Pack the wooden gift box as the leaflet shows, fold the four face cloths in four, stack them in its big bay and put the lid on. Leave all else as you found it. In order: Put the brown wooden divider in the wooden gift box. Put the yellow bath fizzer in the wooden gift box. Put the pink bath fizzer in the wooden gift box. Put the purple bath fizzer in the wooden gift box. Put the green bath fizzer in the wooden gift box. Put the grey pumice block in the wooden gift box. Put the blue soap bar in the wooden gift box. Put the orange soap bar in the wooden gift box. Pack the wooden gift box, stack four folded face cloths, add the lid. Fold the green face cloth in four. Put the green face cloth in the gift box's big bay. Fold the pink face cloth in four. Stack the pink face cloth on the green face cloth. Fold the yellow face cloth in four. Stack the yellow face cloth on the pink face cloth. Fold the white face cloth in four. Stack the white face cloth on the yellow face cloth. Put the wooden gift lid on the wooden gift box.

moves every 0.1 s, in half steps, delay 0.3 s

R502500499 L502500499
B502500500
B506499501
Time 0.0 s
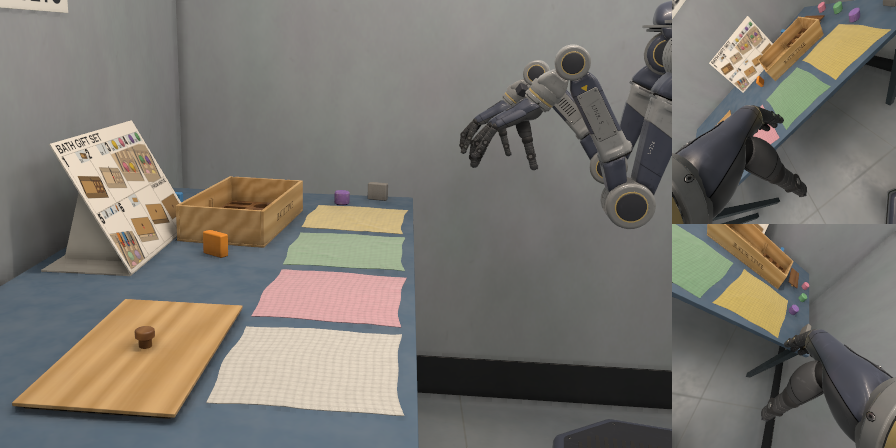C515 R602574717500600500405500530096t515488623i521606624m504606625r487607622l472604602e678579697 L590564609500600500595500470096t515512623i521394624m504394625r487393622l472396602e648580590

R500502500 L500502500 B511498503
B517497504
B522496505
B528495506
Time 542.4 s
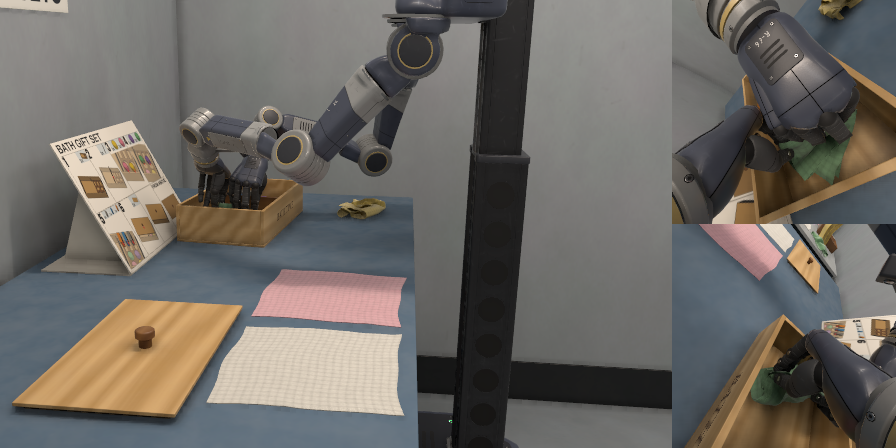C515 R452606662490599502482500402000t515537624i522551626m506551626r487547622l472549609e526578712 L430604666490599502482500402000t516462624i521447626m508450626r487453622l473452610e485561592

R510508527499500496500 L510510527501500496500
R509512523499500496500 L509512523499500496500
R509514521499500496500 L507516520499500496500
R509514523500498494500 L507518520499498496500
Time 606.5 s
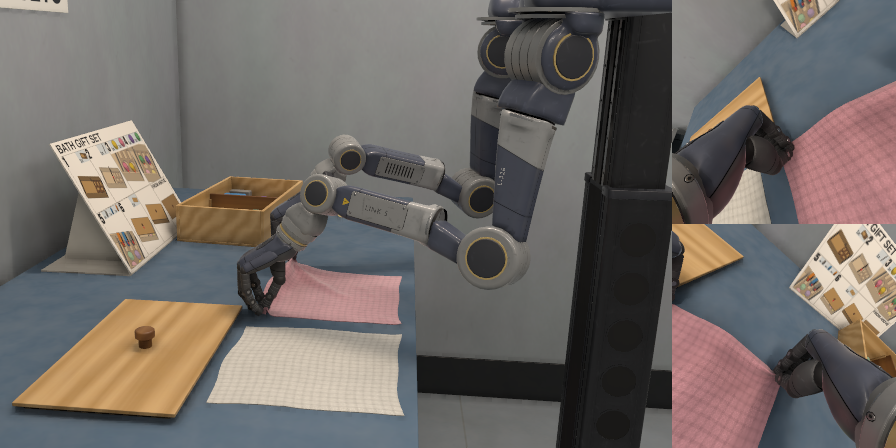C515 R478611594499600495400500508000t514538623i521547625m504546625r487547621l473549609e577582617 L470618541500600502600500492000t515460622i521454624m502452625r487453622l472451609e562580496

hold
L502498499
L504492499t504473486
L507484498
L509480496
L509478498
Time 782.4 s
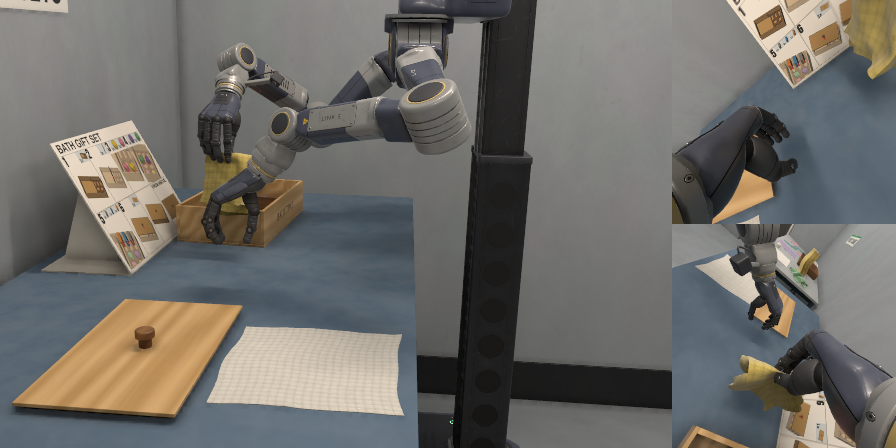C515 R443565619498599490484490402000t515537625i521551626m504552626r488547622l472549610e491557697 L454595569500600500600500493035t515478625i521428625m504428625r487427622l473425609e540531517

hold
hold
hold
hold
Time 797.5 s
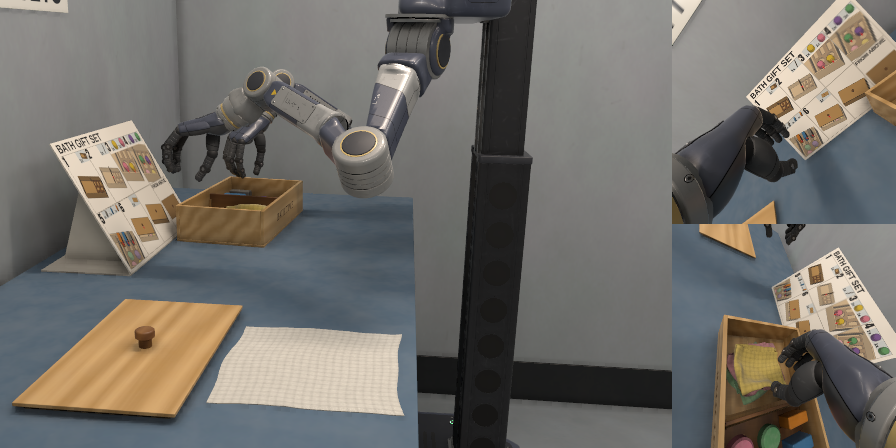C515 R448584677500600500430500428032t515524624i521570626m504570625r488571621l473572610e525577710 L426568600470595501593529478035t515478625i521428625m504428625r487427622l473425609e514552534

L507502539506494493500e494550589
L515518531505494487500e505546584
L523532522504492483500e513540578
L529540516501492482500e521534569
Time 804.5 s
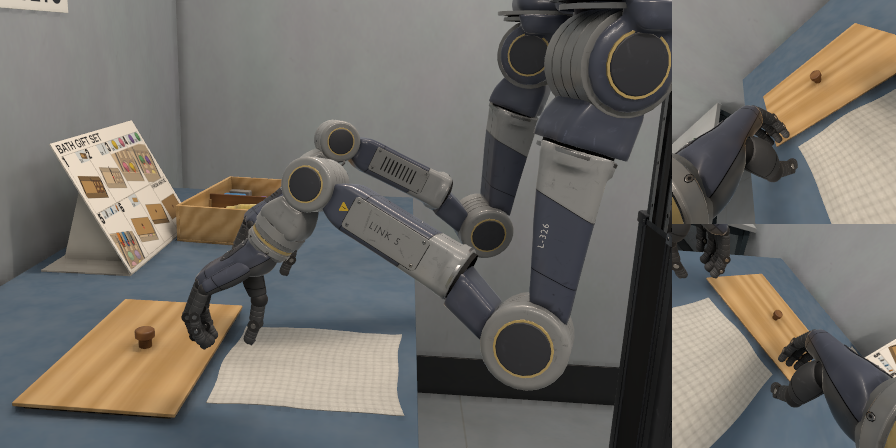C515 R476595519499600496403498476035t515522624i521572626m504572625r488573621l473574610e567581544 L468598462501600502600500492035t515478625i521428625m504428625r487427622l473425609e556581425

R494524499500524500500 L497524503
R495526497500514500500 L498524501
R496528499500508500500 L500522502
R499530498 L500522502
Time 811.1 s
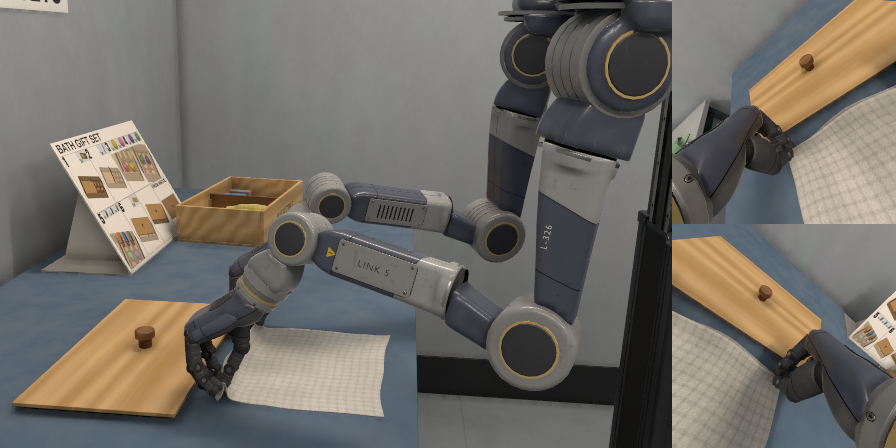C515 R468615518495600496400496507000t516532623i521545624m506547625r487547622l472549609e570582541 L464614464500600501600500493000t515462623i522451625m506454625r487453622l473451609e558582425

R504490499 L502492500
L502496500
hold
hold
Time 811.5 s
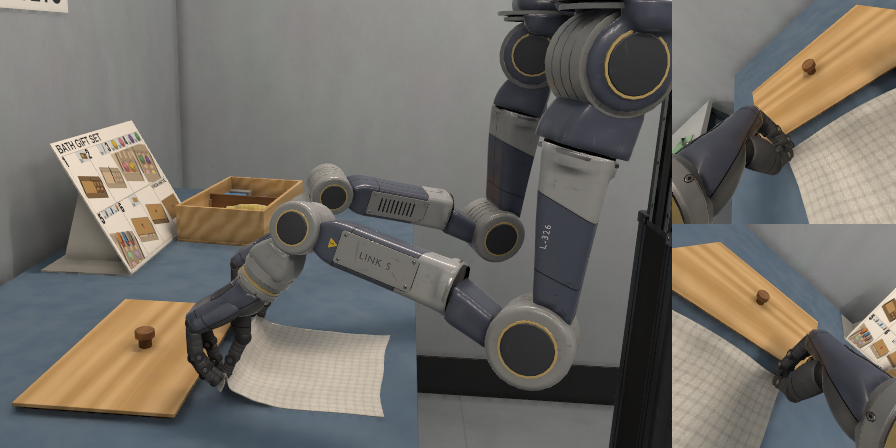C515 R469611518495600496400496507000t516532623i521545624m506547625r487547622l472549609e570582541 L465611464500600501600500493000t515462623i522451625m506454625r487453622l473451609e557582425

hold
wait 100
R504490499 L506490500501500502500
R508478500500500502500 L511478499
R513466499499500504500 L513466497503500505500
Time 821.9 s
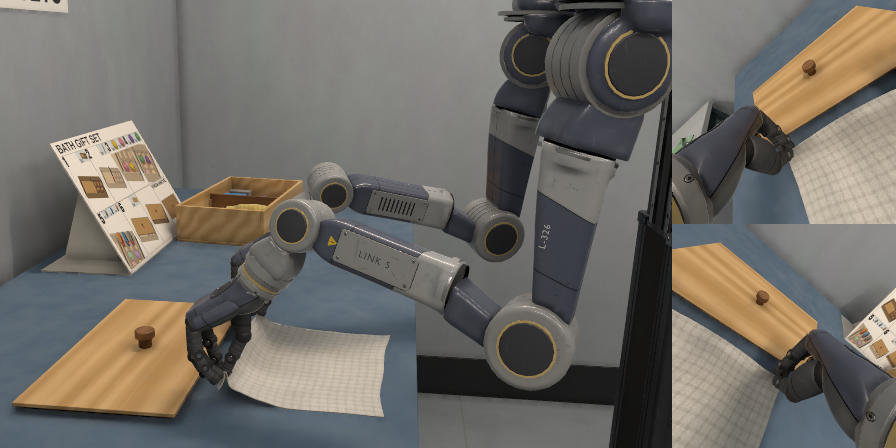C515 R469611518495600496400496507000t516532623i521545624m506547625r487547622l472549609e570582541 L464611464500600501600500493000t515462623i522451625m506454625r487453622l473451609e557582425

R517458498499500504500 L517458498502500507500
R517454498501500504500 L519454499502500507500
R517454498501500504500 L519454499502500507500
R517454498501500504500 L517454498502500507500
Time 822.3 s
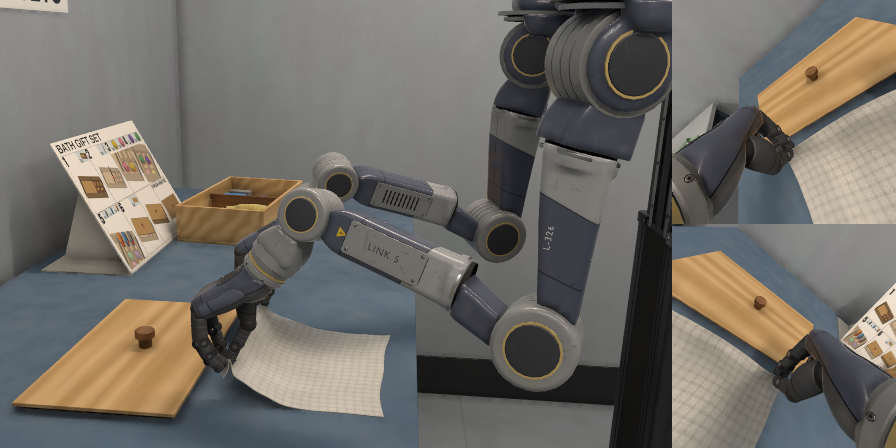C515 R471605518494600495400494507000t516532623i521545624m506547625r487547622l472549609e570582541 L466605464497600503600503493000t515462623i522451625m506454625r487453622l473451609e559582425

R516452500501500504500 L517452498502502507500
R517448498500500508500 L519448499502502509500
R519442499499498510500 L521444499501500511500
R521440497499498510500 L521442499501500511500
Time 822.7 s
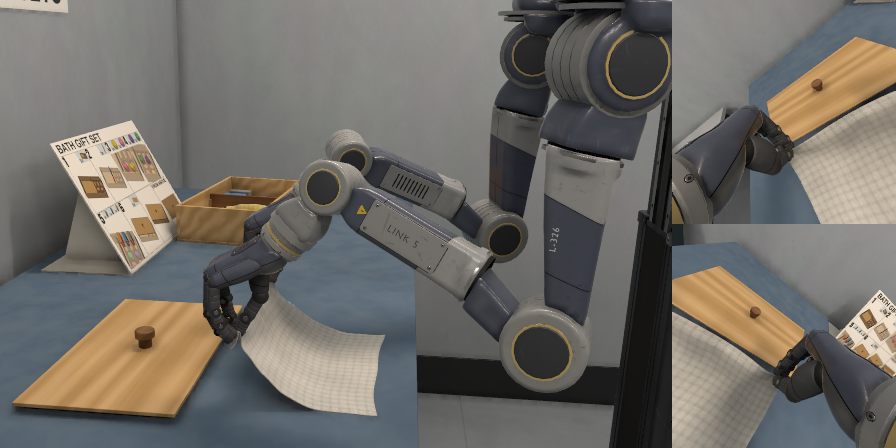C515 R474594518490599496401490508000t516532623i521545624m506547625r487547622l472549609e571582540 L470594464491599505599509493000t515462623i522451625m506454625r487453622l473451609e561582426

R521438499501500511500 L521440499501500513500
R521438499501500513500 L521438499501500513500
R519438497501500513500 L521438499501500513500
R517440498501500513500e482496512 L517438498501500513500
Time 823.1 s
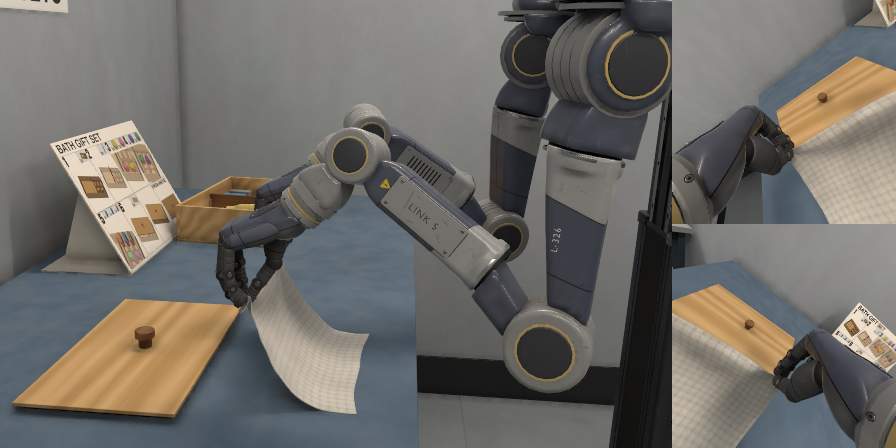C515 R478581518482598496402483507000t516532623i521545624m506548626r487547622l472549609e571582540 L474582463483598506598517493000t515462623i522451625m506454625r487453622l473451609e562582426

R513442499501500513500 L513440499503500513500
R504444501501500513500 L504442499501500513500e465494491
R498444500501500513500t503532486 L498444500501500513500
R494444500501500513500 L494444500501500513500
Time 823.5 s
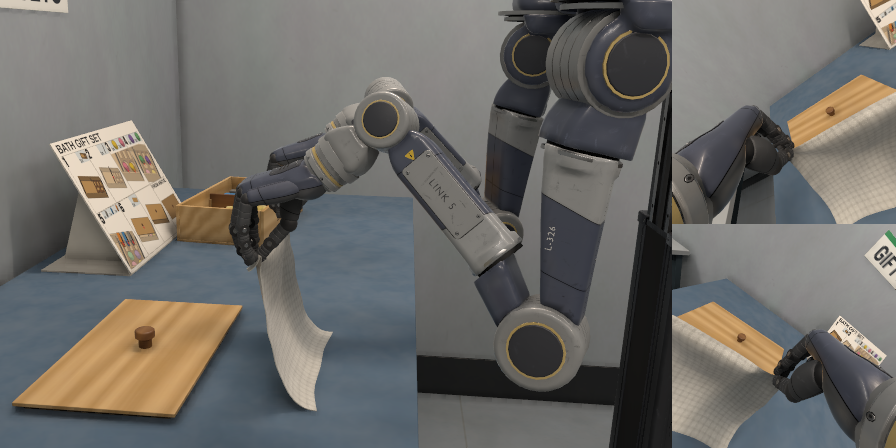C515 R481567517473596497404473507000t516532623i521545624m506548626r487547622l472549609e569582541 L477567463473596507596527493000t515462623i522451625m506454625r487453622l473451609e560582426

R494446500501500513500 L494448500501500513500
R496458501501500511500 L496458501501500511500
R498470500500500506500 L498468501500500506500
R500484500501500504500 L500484500501500504500
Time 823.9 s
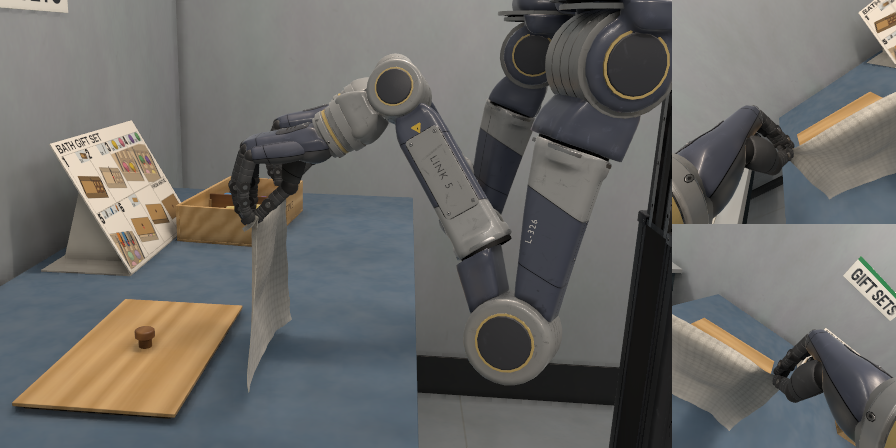C515 R480555518463593497407464507000t516533623i521546624m506548626r487547622l472549609e562580544 L476555463464593508593536493000t515462623i522452625m506454625r487453622l473451609e552580425

hold
hold
hold
hold
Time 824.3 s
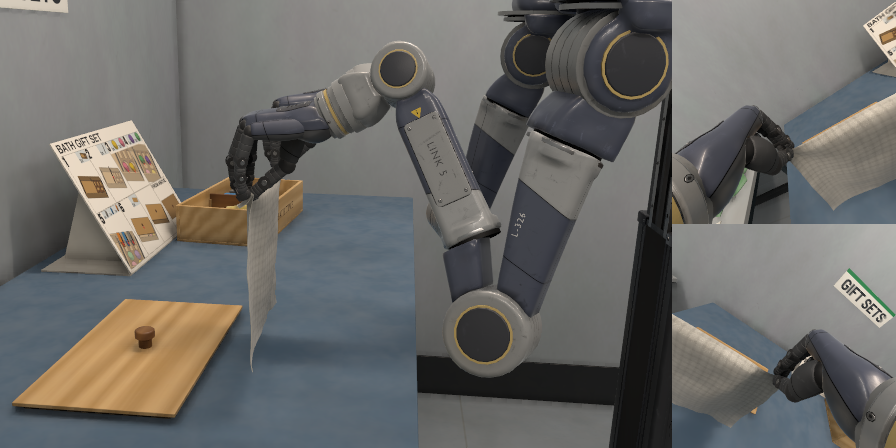C515 R479549518459591498409459506000t516533623i521546624m506548626r487547622l472549609e556578545 L475549463460591508591541494000t515462623i522452625m506454625r487453622l473451609e546579425

hold
hold
hold
hold
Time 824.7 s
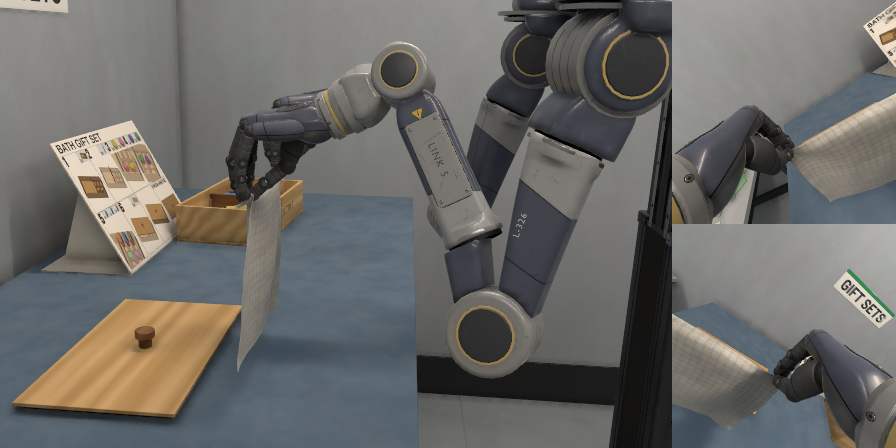C515 R479549518459591498409459506000t516533623i521546624m506548626r487547622l472549609e557578545 L475549463460591508591541494000t515462623i522452625m506454625r487453622l473451609e547579425

hold
hold
hold
hold
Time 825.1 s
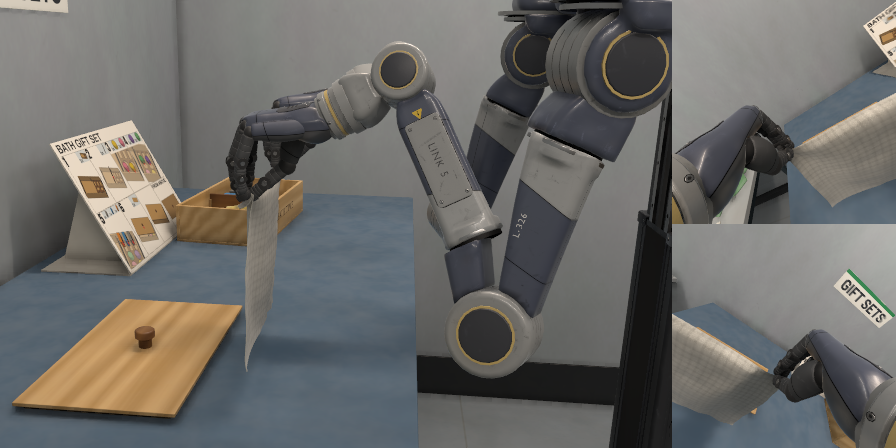C515 R479549518459591498409459506000t516533623i521546624m506548626r487547622l472549609e557578545 L475549463460591508591541494000t515462623i522452625m506454625r487453622l473451609e547579425

hold
hold
hold
hold
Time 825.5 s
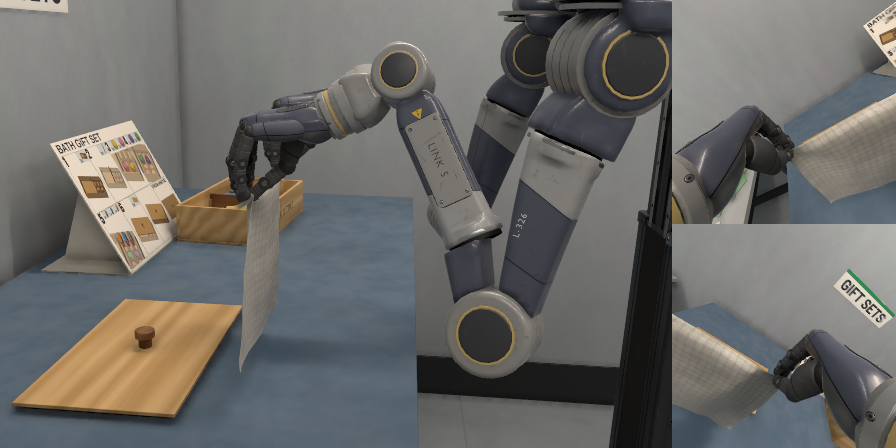C515 R479549518459591498409459506000t516533623i521546624m506548626r487547622l472549609e557578545 L475549463460591508591541494000t515462623i522452625m506454625r487453622l473451609e547579425

hold
hold
hold
hold
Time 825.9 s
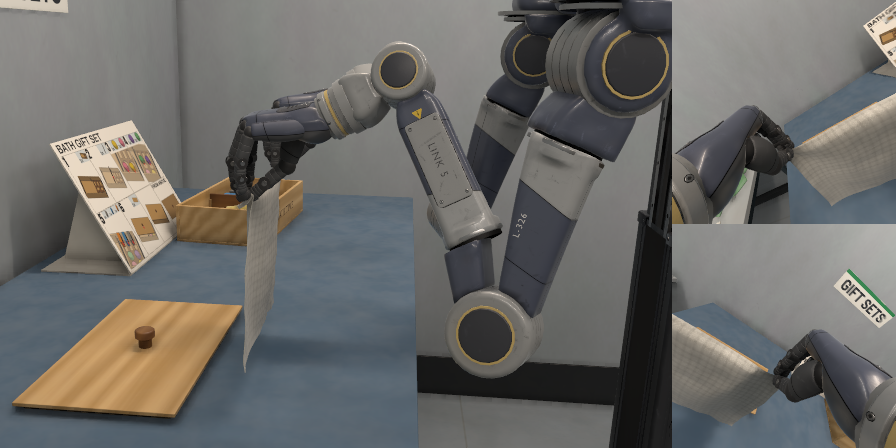C515 R479549518459591498409459506000t516533623i521546624m506548626r487547622l472549609e557578545 L475549463460591508591541494000t515462623i522452625m506454625r487453622l473451609e547579425

hold
hold
hold
hold
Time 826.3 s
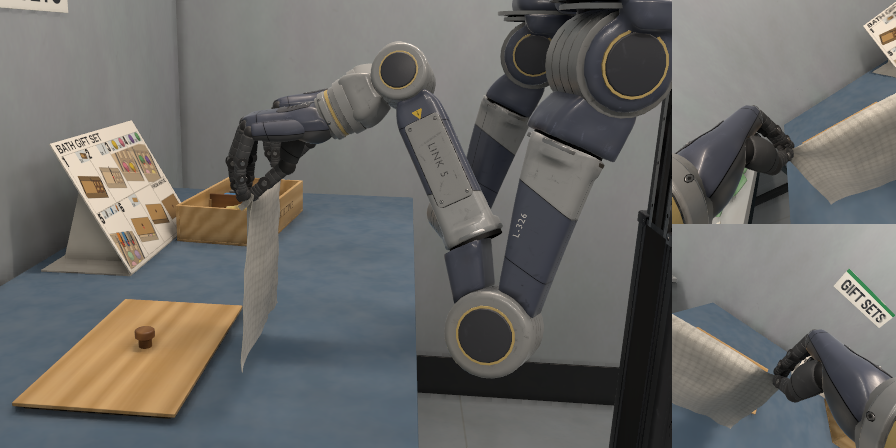C515 R479549518459591498409459506000t516533623i521546624m506548626r487547622l472549609e557578545 L475549463460591508591541494000t515462623i522452625m506454625r487453622l473451609e547579425

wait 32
R498506501 L498504501
R491510502 L491510502
R483518504499500498500 L484518504499500498500
R478522507 L480522505
R482524506500500498500 L480524505500500498500
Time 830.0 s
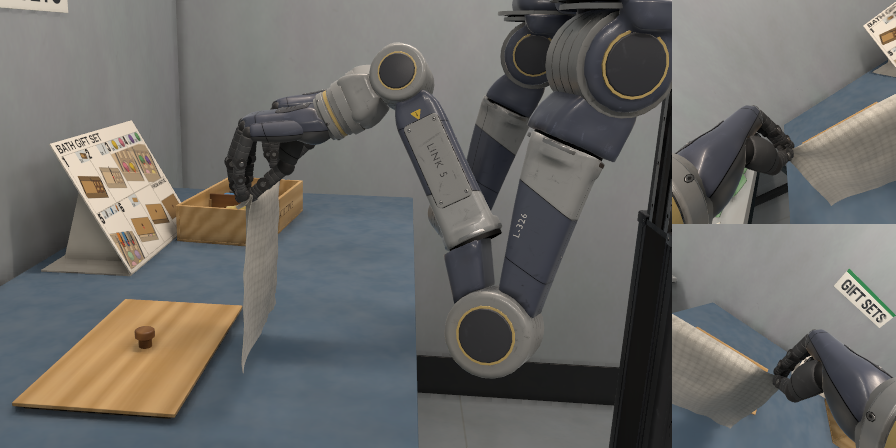C515 R478550518459591498409459506000t516533623i521546624m506548626r487547622l472549609e557578545 L474550464460591508591541494000t515462623i522452625m506454625r487453622l473451609e547579425

R487526503500500498500 L484526504500500498500
R491526502 L491526502
R496526501500500498500 L498526500500500498500
R500524500 L500524500
